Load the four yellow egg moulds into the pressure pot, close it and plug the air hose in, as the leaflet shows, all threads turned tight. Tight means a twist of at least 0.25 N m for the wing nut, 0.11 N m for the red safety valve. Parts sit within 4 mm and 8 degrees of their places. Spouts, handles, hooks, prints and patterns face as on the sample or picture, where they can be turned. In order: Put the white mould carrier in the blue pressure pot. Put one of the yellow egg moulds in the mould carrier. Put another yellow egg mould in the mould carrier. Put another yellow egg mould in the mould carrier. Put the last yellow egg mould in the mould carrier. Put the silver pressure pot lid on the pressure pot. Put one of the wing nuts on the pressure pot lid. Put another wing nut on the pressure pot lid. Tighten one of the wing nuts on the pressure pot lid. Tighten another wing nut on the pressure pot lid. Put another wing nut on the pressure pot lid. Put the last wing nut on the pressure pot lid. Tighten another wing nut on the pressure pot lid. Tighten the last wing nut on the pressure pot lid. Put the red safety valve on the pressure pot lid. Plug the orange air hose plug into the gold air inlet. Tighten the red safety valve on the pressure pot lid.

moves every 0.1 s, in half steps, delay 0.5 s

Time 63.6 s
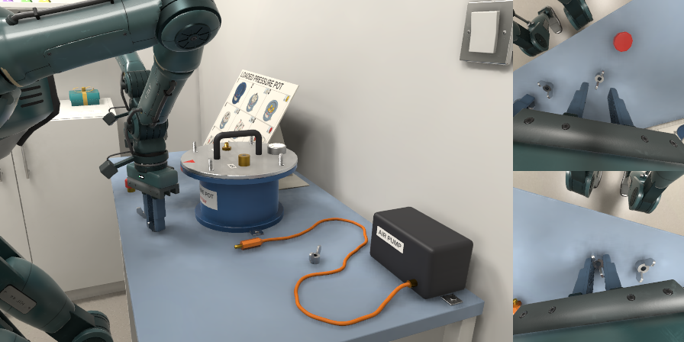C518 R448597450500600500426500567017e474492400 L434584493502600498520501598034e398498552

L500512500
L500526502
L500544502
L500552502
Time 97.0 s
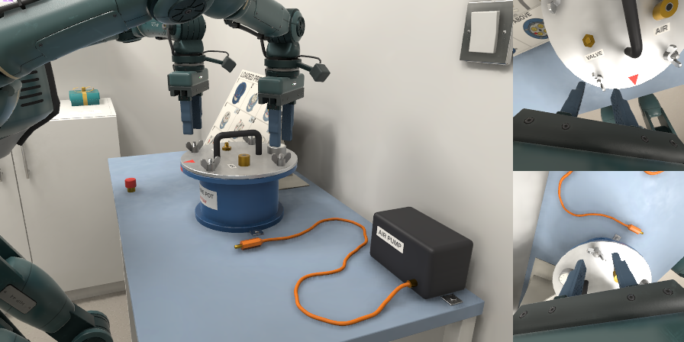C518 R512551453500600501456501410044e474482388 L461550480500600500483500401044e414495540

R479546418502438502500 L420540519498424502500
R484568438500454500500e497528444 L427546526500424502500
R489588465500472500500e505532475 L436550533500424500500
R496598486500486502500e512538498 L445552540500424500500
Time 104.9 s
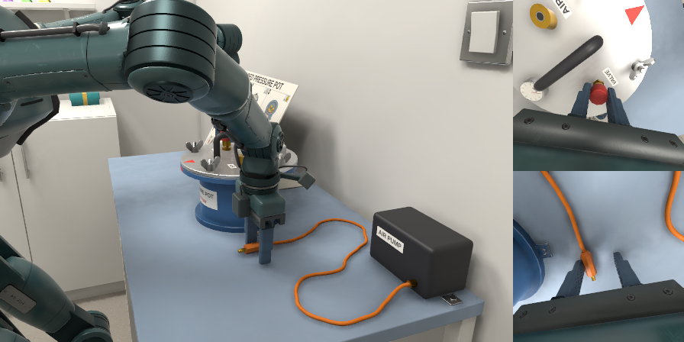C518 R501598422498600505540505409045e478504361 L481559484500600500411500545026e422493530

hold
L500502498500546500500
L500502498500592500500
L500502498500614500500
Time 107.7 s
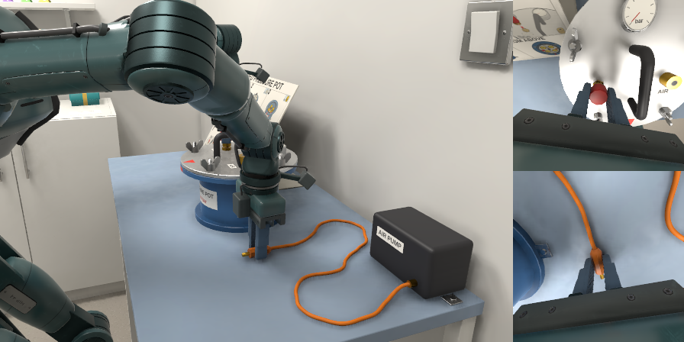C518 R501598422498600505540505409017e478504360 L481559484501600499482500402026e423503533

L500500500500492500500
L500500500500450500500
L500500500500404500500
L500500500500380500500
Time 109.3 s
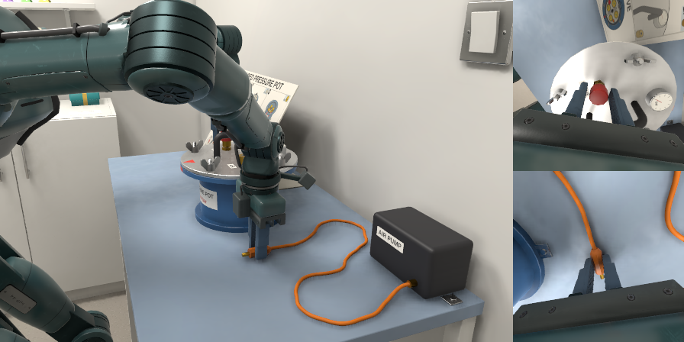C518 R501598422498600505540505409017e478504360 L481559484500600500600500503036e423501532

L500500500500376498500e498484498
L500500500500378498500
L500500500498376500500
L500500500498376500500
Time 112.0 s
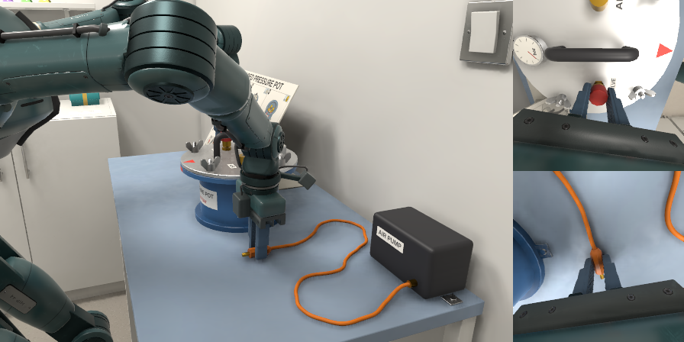C518 R501598422498600505540505409017e478504360 L481559484501600499400501508026e422493530

L500500500502620502500
L500500500502620500500
L500500500502618500500
L500500500502620500500e504504497
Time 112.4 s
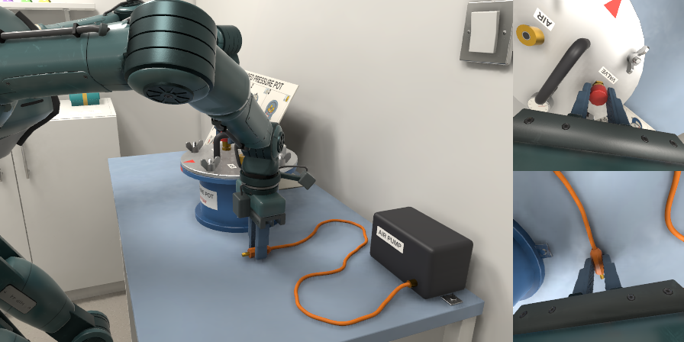C518 R501598422498600505540505409017e478504360 L481559484500600499432501573026e422495531

L500500498502620500500
L500500498502620500500
L500500498502620500500
L500500498502620500500
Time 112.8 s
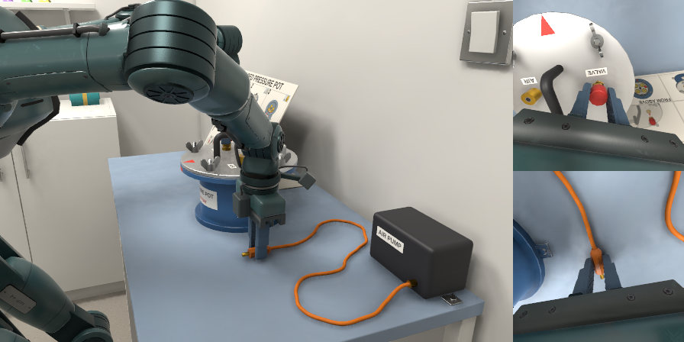C518 R501598422498600505540505409017e478504360 L481559484500600499511501599026e422498532

L500500498502620500500
L500500498502620500500
L500500498502620500500
L500500498500620500500e498502502
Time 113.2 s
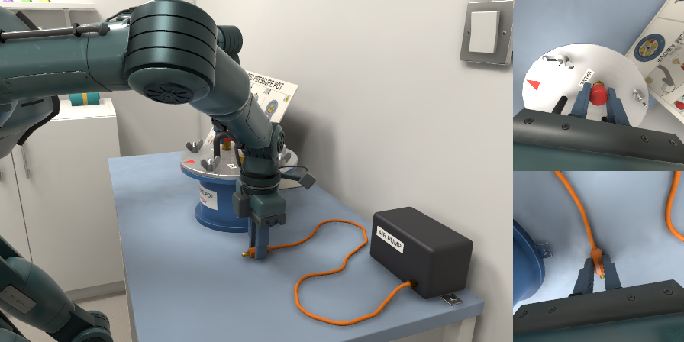C518 R501598422498600505540505409017e478504360 L481559484500600499582501557026e423500532

L498500498500618500500
L498500498500618500500
L498500498500620500500
L498500498502620500500
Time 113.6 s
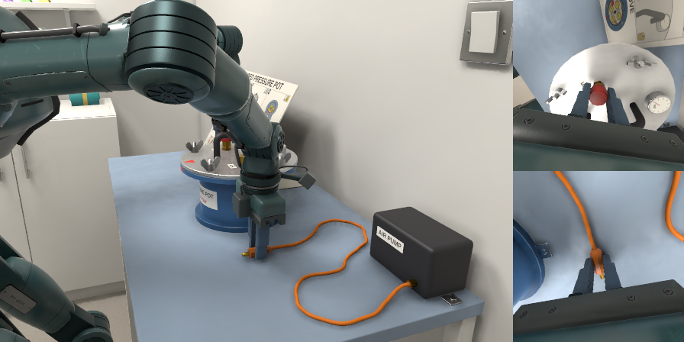C518 R501598422498600505540505409017e478504360 L481559484500600500594500465026e423502532

L498500498502616500500
L498500498502596500500
L498500498502570502510
L498500500502538500500
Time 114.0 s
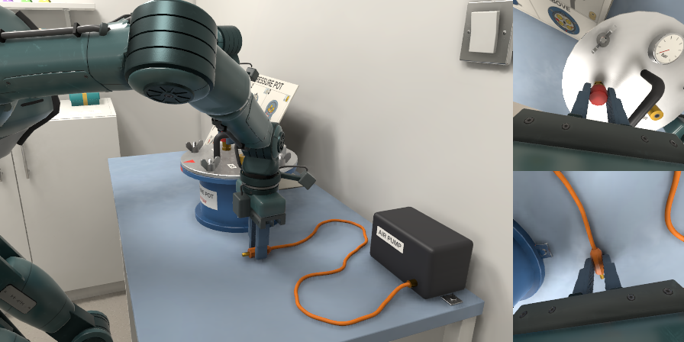C518 R501598422498600505540505409017e478504360 L481559484501600500535500406026e423503532

L500500500
hold
L500500500500490500500
L500500500500450500500
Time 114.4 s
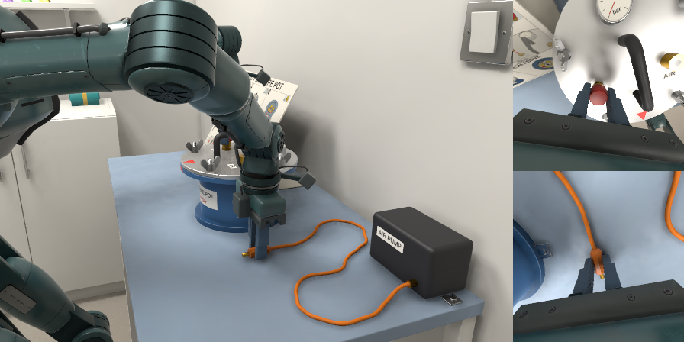C518 R501598422498600505540505409017e478504360 L481559484501600499462500407027e423505533

L500500500500406500500e500488498
L500500500498382500500
L500500500498376500500
L500500502500376500500
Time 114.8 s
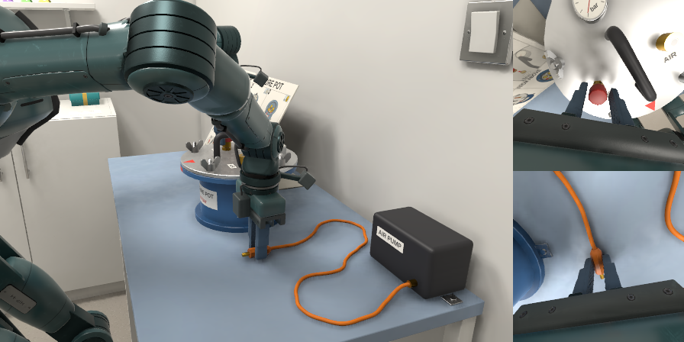C518 R501598422498600505540505409017e478504360 L481559484501600500453500412036e423505533

L500500500500376500500
L500500500500376498500
L500500500500376498500e500488498
L500500502500376500500
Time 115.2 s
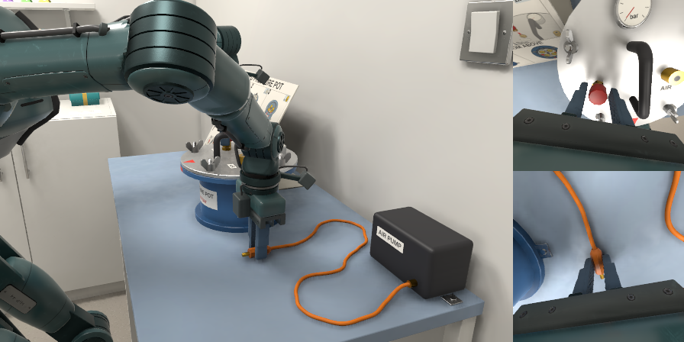C518 R501598422498600505540505409017e478504360 L481559484501600500506500400036e423503532

L500500500498374500500
L500500500498376498500
L500500500500376498500
L500500500500376500500e501488496
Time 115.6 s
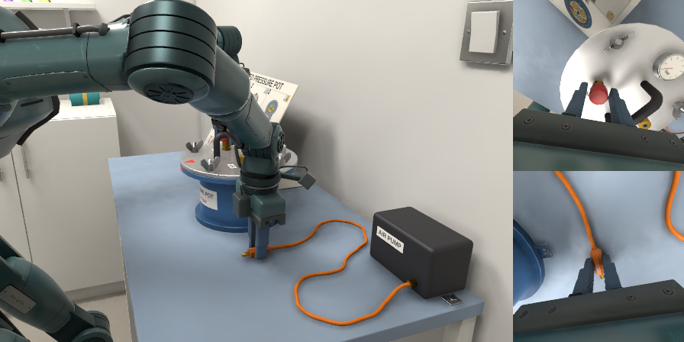C518 R501598422498600505540505409017e478504360 L481559484501600501587500451036e423502532

L500500498500376500500
L500500500500376498500
L500500500500376498500
L500500500498376500500e498486498
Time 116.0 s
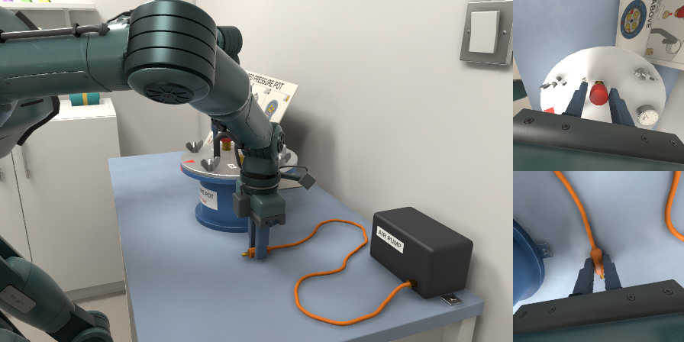C518 R501598422498600505540505409017e478504360 L481559484500600500593500537036e423501532

L500500500498376500500
L500500500500376500500
L500500500500376500500
L500500498500376498500
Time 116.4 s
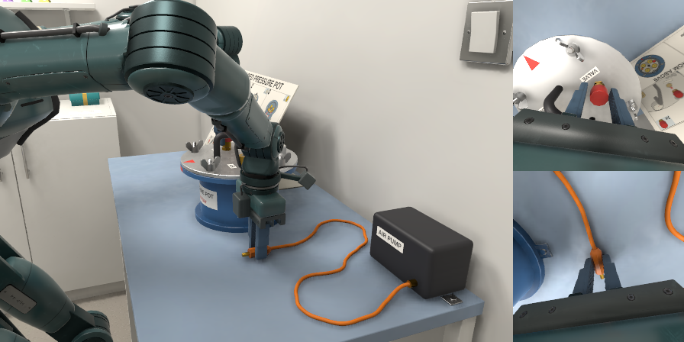C518 R501598422498600505540505409017e478504360 L481560484500600500530500595036e423498531

L500500500500374498500
L500500500500376500500e499480494
L500498500498378500500
L502498500498376500500
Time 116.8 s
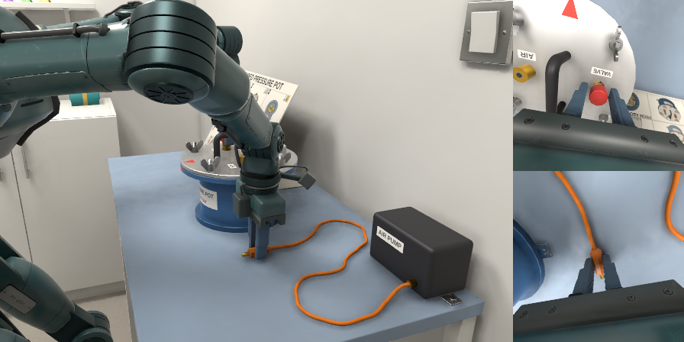C518 R501598422498600505540505409017e478504360 L481560484500600500445500583036e422496531

L500500500500384500484
L500500500500424500500
L500500500
hold
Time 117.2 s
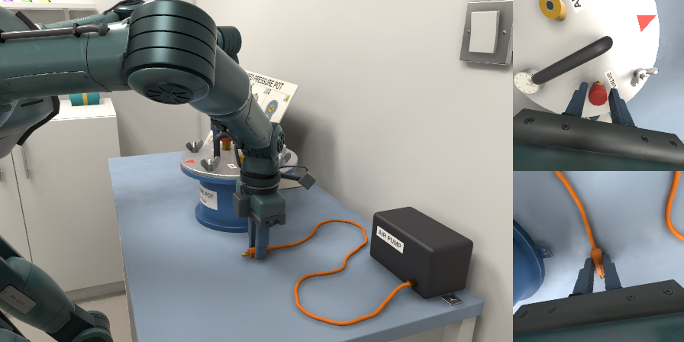C518 R501598422498600505540505409017e478504360 L481560484500600500400500510036e422492530

hold
L498500500500500500491
hold
hold
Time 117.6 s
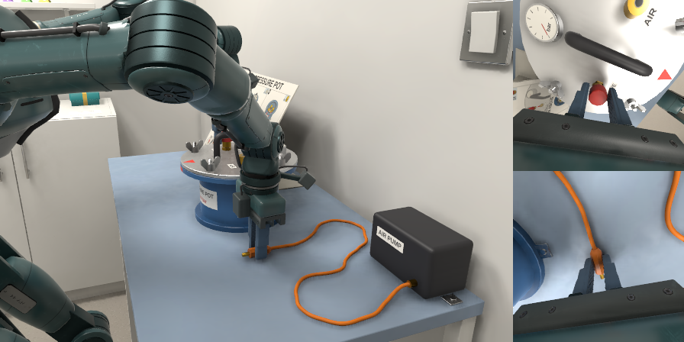C518 R501598422498600505540505409017e478504360 L481559484501600500416500446027e422490529

L498500500500548500500
L498500500500596500500
L498500500500618502500
L498500500502620502500
L498500500502620500500
L500500500502622502500
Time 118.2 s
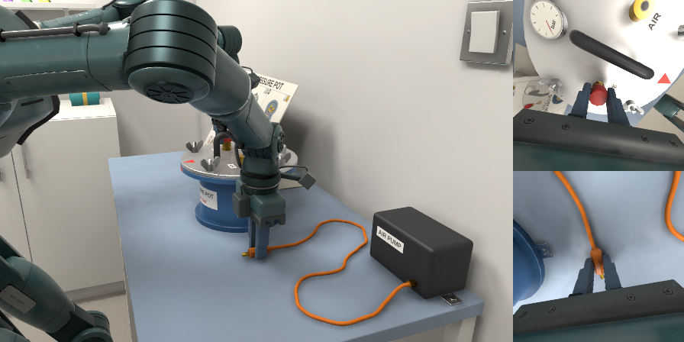C518 R501598422498600505540505409017e478504360 L481559484501600500416500446026e422490529

L500500500502620502500
L500500500502620500500
L500500500502620502500e500504500
L500500500502620502500
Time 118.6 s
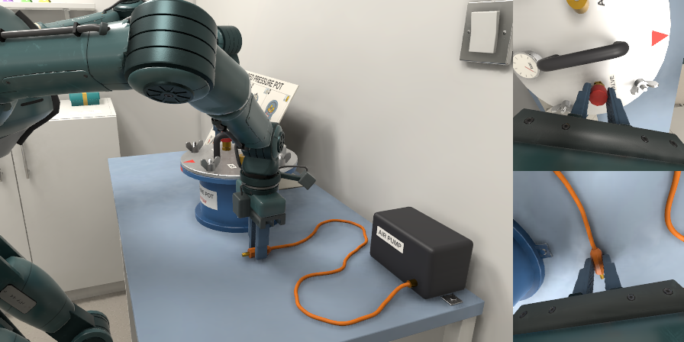C518 R501598422498600505540505409017e478504360 L481559484501600499404501528026e422494531

L500500500502620500500
L500500500502620500500
L500500500502620502500
L500500498502620500500
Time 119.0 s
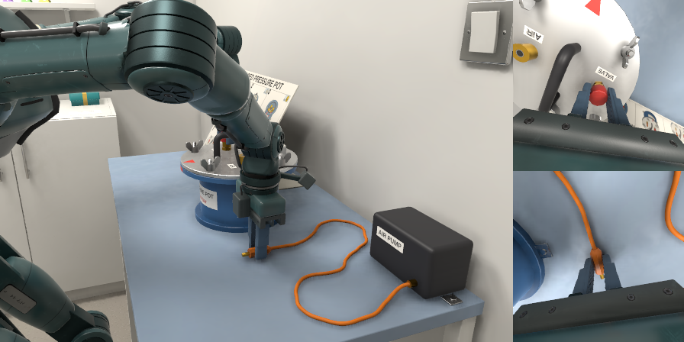C518 R501598422498600505540505409017e478504360 L481559484500600499458501591026e422497531

L500500498502620500500
L500500498502620500500
L500500498502620500500
L500500498502620500500
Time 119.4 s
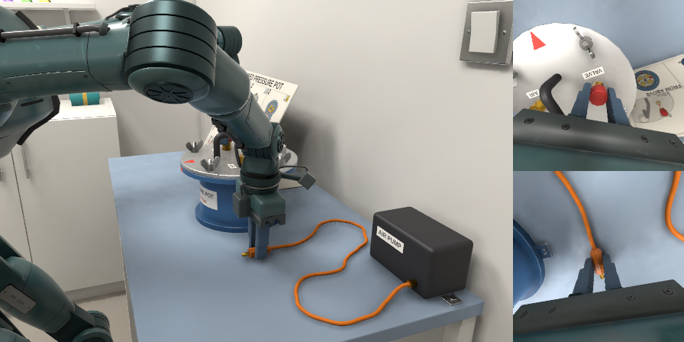C518 R501598422498600505540505409017e478504360 L481559484500600499541501591026e423499532

L500500498502620500500e500502500
L500502498500620500500
L500502498500620500500
L498502498500620500500
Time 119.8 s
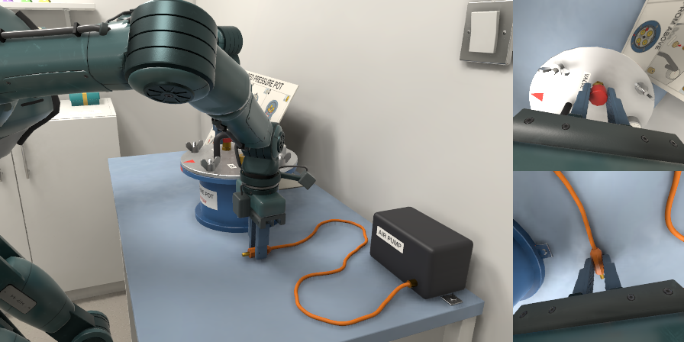C518 R501598422498600505540505409017e478504360 L481560484500600500596500528026e423501532

L498502498500620500500
L498502498502620500500
L498502498502620500500
L498502498502616502500
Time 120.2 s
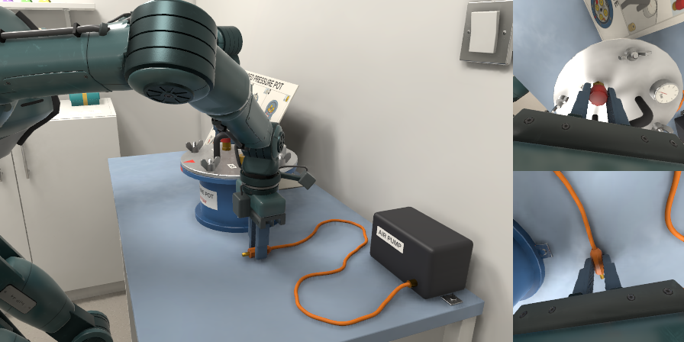C518 R501598422498600505540505409017e478504360 L481560484500600500584500446026e423503532

L498502498502596502500
L498502498502568502510
L498502500502538502500
hold
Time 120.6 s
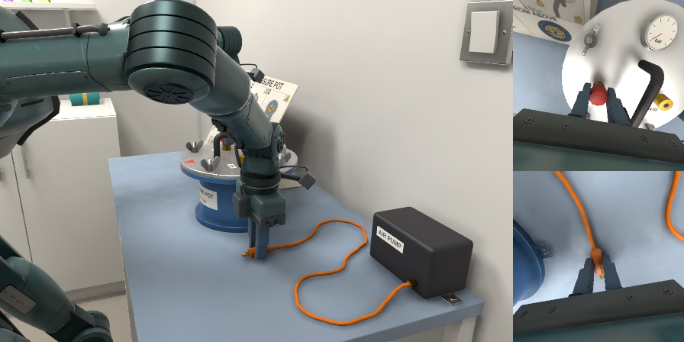C518 R501598422498600505540505409017e478504360 L481560484501600500514500401026e423504533

hold
L500498500500492500500
L500498500500454500500e498490500
L500500500500412498500
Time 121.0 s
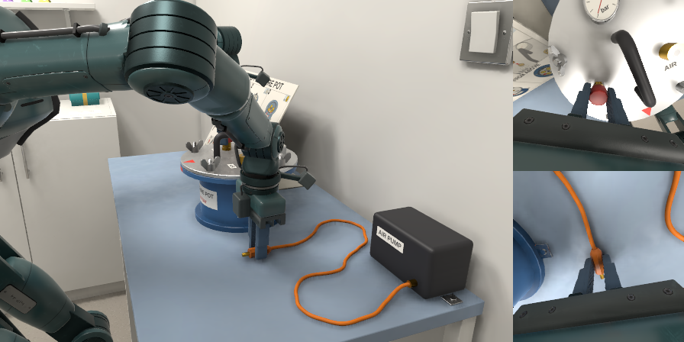C518 R501598422498600505540505409017e478504360 L481560484501600499458500409026e423505533

L500500500500390498500
L500500500500386500500
L500500500498386500500
L500500500498386500500e498490500
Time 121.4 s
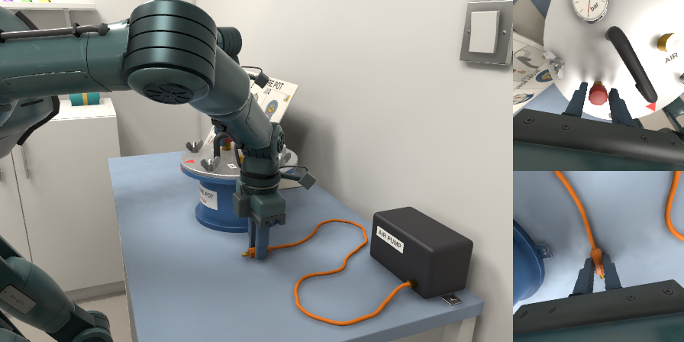C518 R501598422498600505540505409017e478504360 L481560484500600500457500410036e423505532

L500500500500386498500
L500500500500386498500
L500502500500386500500
L500500502498386500500
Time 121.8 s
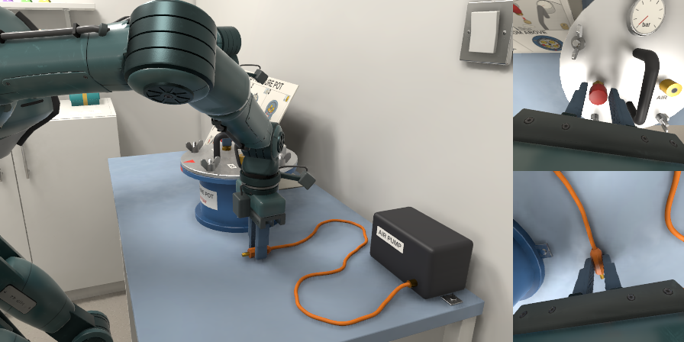C518 R501598422498600505540505409017e478504360 L481560484500600500532500405036e423504532

L500500500500386500500
L500500500500388498500e500488498
L500500498500386498500
L500498500500386498500
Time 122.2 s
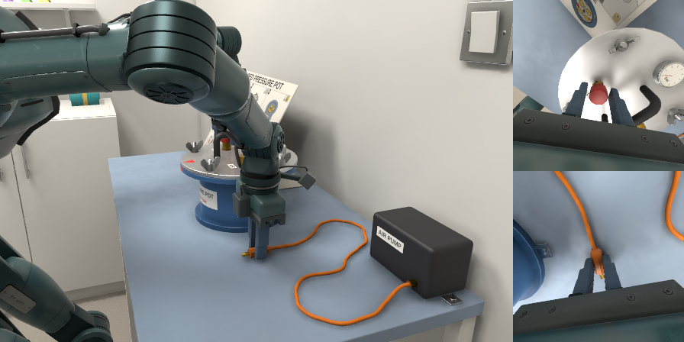C518 R501598422498600505540505409017e478504360 L481560484501600500591500458036e423502532

L500500500498386500500
L500500500498394500484
L500500500500432500500
L500500500500472500500
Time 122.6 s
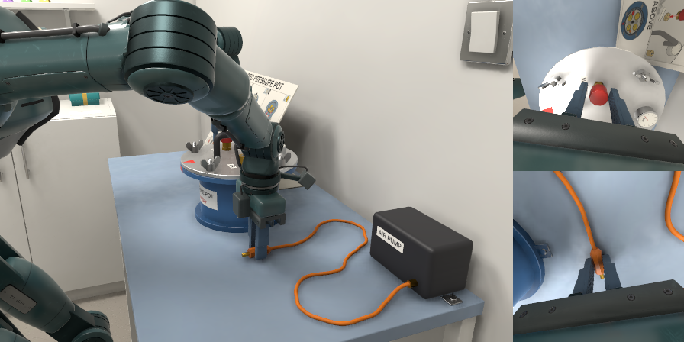C518 R501598422498600505540505409017e478504360 L481560484500600501593500538036e423500532

hold
hold
L500500498500502500491
hold
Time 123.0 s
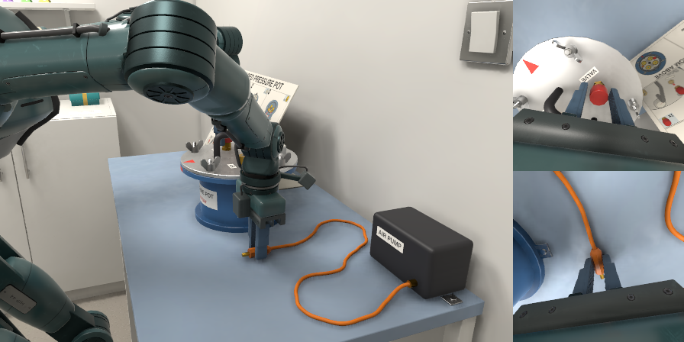C518 R501598422498600505540505409017e478504360 L481560484500600500540500592029e423499532

hold
L500500498500544500500
L500500498500586500500
L500500498500608500500e498502502
L500500498500610500500
L500500498502612500500
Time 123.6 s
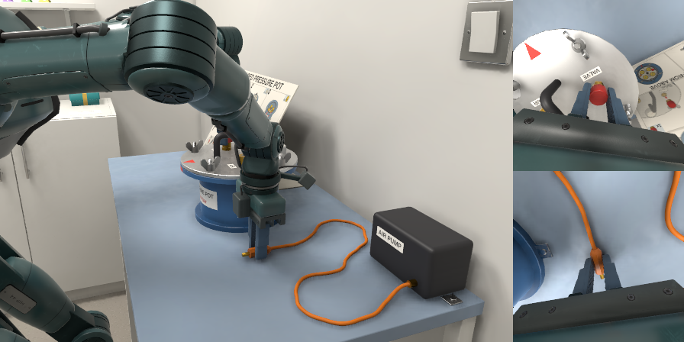C518 R501598422498600505540505409017e478504360 L481560484500600500536500593026e423499532

L500500498502612500500
L500500498502610500500
L500500498502610500500
L500500498500612500500
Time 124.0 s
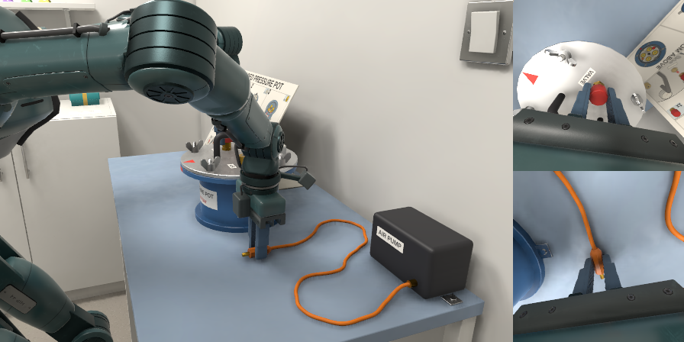C518 R501598422498600505540505409017e478504360 L481560484500600500581500559026e423500532

L500500498500610502500
L500500498500610502500
L500500498500610500500
L498500498502610500500
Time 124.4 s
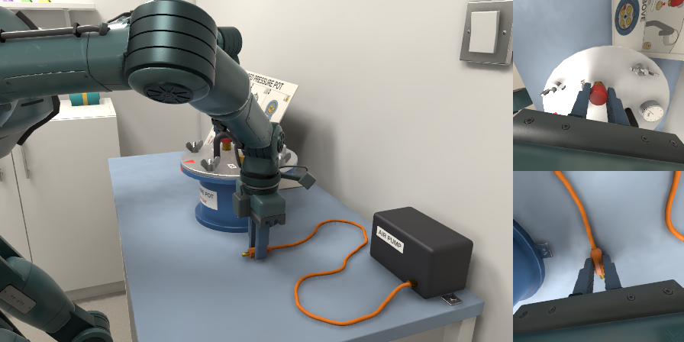C518 R501598422498600505540505409017e478504360 L481560484500600500599500485026e423502532

L498500498502608502500
L498500498502594502500e502498498
L498500498502576502500
L498500498502558502500
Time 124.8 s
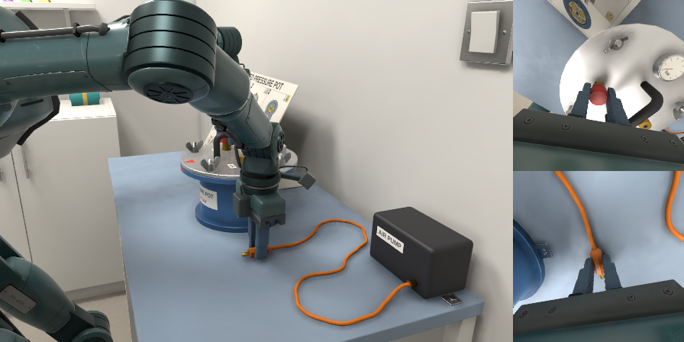C518 R501598422498600505540505409017e478504360 L481560484501600500560499420026e423504533

L498500498502544502500
L498500498502526500500
L500500498
hold
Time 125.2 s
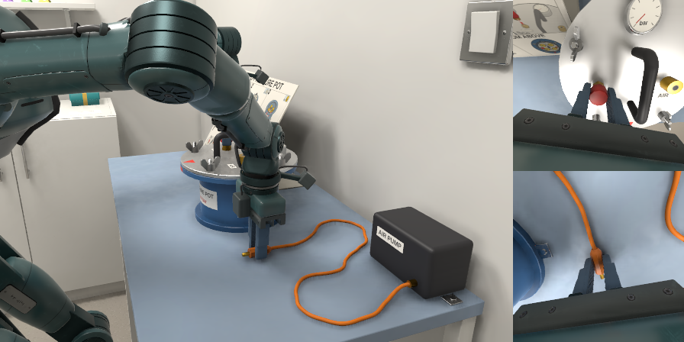C518 R501598422498600505540505409017e478504360 L481560484501600499494499400026e423504533

hold
L500500498500504500516
hold
hold
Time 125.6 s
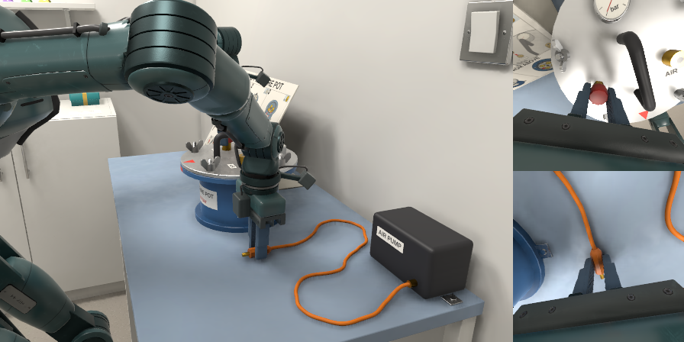C518 R501598422498600505540505409017e478504360 L481560484501600500470500405026e423504533

hold
R500494500 L500494502
R500482500 L500482502
R492462503507494495500 L500462502
